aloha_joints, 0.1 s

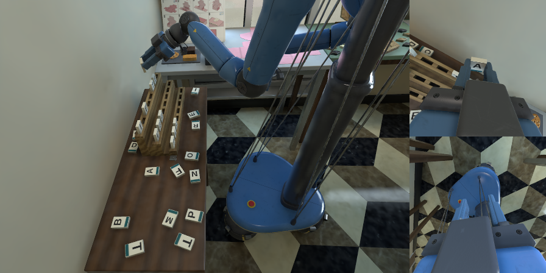R joints -6 -40 114 0 -70 35, 186 -205 804, 7 1 -100, -48 -87 -4, 44. L joints -26 8 106 -45 -79 68, 589 143 1064, 70 44 -56, 64 -74 22, 31. Torso joints 787. Base. Camera 26 763 1489, 32 -60 -73, -91 -42 -5
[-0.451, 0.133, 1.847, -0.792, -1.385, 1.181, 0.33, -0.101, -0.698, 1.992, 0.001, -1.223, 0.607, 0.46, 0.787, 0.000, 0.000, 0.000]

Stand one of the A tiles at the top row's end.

[-0.540, 0.132, 1.728, -0.855, -1.268, 1.092, 0.17, -0.102, -0.698, 1.992, 0.002, -1.223, 0.608, 0.46, 0.787, 0.000, 0.000, 0.000]
